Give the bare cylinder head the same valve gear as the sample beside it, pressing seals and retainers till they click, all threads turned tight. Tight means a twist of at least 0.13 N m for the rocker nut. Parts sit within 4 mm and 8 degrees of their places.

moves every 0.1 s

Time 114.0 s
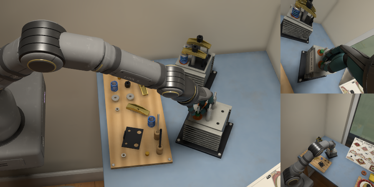C550 R539735435499600500589501546012t513527605i520551605m505552605e451648407

R503493499497500506500
hold
hold
hold
Rt500504500i500498500m500497500
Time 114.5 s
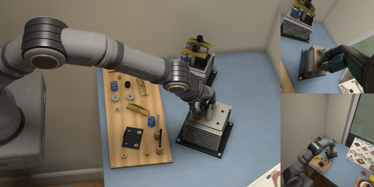C550 R539734434494600497589507546012t513527605i520552605m506552605e452648410

Rt500506500i500495500m500495500
Rt500506500m500495500
Rt500506500i500495500m500495500
Rt500506500i500495500m500495500
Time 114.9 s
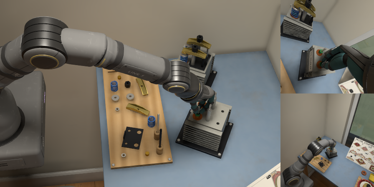C550 R539734434494600497589507546001t513532605i520546605m506546606e452648410

R500502500t500501499i500495500m500495500
R500505500t500505498i499499499m500499499
R500508500t501508497i499499499m499498498
R500510500
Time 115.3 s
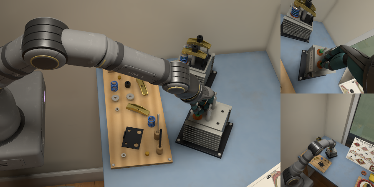C550 R539734435494600497589506546000t513533605i520543605m505543604e452648410

R500512499
R500515499
R500515499
hold
R499509498
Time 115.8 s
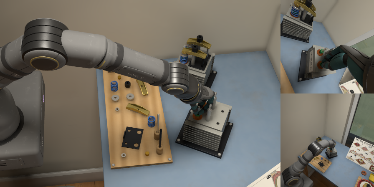C550 R539735435495600498589505546000t513532605i519542604m505542604e453649410

R499503498
R499499498
R500497499
R500497499
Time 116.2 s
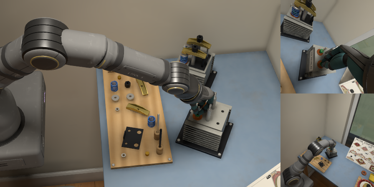C550 R539735434494600497589507546000t513534605i520544605m505543604e452648410

R501497500t500505498m501500500
Rt500506498
hold
hold
R501496500t500505498i500500499m500501500
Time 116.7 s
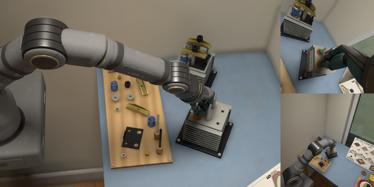C550 R539734434494600497589507546000t513534605i520545605m506543604e452648410

R501494500t500499499i500504500m500505500
R501492500t499493500i501508501m500509501
R500491500t499491500i501508501m500509501
R500492500t500491500i500506500m500507501
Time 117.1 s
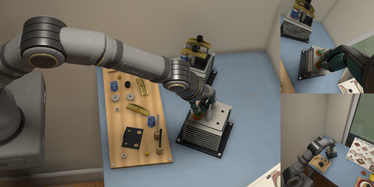C550 R539732434494600497589507546009t513529604i521551606m506551605e452647410

R500493500t500495500
R500495500
hold
R500498499
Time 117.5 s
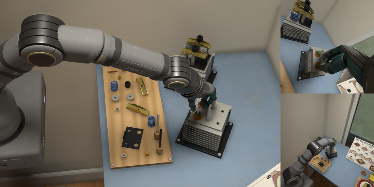C550 R539730435494600497589507546018t513524604i520554605m506554606e451647410

hold
hold
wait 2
R500494500t500495500i500506500m500505500
R499488500t500491500i500509500m500509500
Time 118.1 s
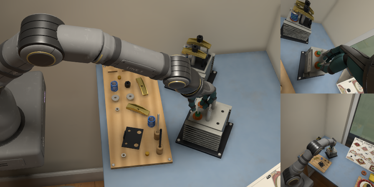C550 R539729434494600497589507546022t513522605i520557605m506557606e451646410

R496483501t500492500
R490484502500501499500
R480496505500503499500
R471512508501505499500
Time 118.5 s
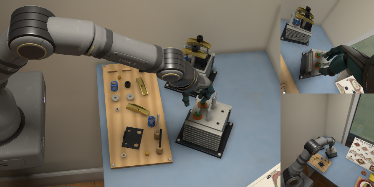C550 R535725436495600497590506544035t513516604i520563605m506563606e447642411

R465527510501506498500
R463535511501507498500
R463537510501506498500
R464535510501506498500
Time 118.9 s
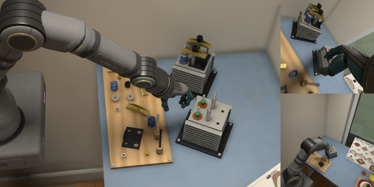C550 R522737440498600499593503537035t513516604i520563605m506563606e442639413

R468532508501505499500
R471528508501505499500
R476524507500504499500
R480520505500503499500
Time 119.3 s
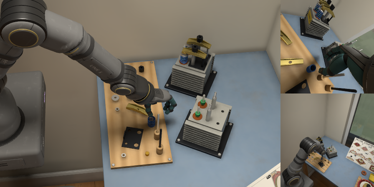C550 R512747443499600500595501531035t513516604i520563605m506563606e442638416

R485515504500502499500
R490511502500502500500
R494506501
R497503501500501500500
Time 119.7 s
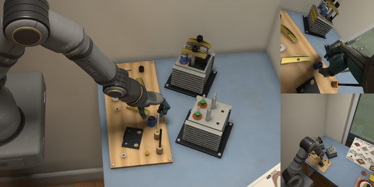C550 R508751444500600500596500529035t513516604i520563605m506563606e443639417

R499501500
hold
hold
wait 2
R500504500
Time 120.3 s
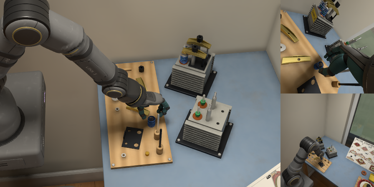C550 R508751444500600500596500529035t513516604i520563605m506563606e443639417

R500509500
R500513500
R500512500
R500510499
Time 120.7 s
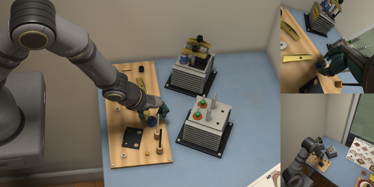C550 R508755444500600500596500529035t513516604i520563605m506563606e446641417

R500508499
R500505499
hold
hold
Rt500503500i500498500m500496500
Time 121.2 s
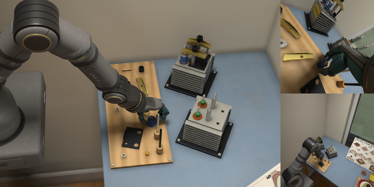C550 R508757444500600500596500529035t513516604i520563605m506563606e448643417

Rt500506500i500496500m500494500
Ri500496500
Rt500505500i500495500m500494500
Rt500504500i500496500m500494500
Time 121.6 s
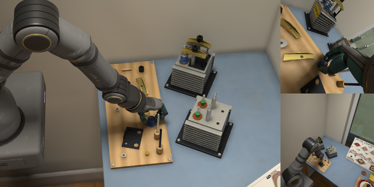C550 R508757444500600500596500529024t513521604i520559605m506557606e448642417

Rt500504500i500496500m500494500
Rt500504500i500495500m500494499
Rt500499500m500499499
Ri500495500
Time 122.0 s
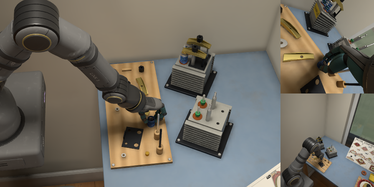C550 R508757444500600500596500529019t513522605i520554605m506553606e448642417

Rt500505499i500499500m499497499
Rt501511497i499499499m499495498
Rt501512497
Rt501510498i499498499m500495499
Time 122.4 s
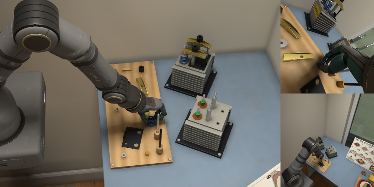C550 R508757444500600500596500529017t513524604i520554605m505553605e448642417

Rt500508498i499496499
Rm500494498
hold
Rt500509498i500496499
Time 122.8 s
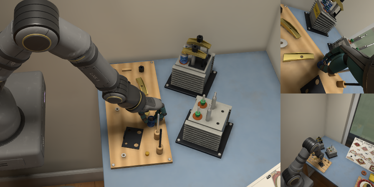C550 R508757444500600500596500529017t513524604i520554605m505552606e448642417

hold
hold
R501496500
R501491500
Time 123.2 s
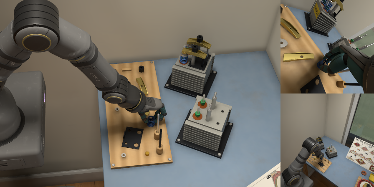C550 R508757444500600500596500529017t513524605i520554605m505552605e447642417

R505485500500499500500
R509481500500498500500t499510498
R516478500500496500500t499510497m500494498
R521475500500495500500
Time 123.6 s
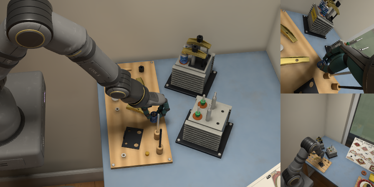C550 R511751444500600500595500531017t513524605i520554605m505552606e444640417

R526472500500494500500t500511497
R530468500501493500500i499496499m500493497
R534464501501492500500
R537461500500492500500
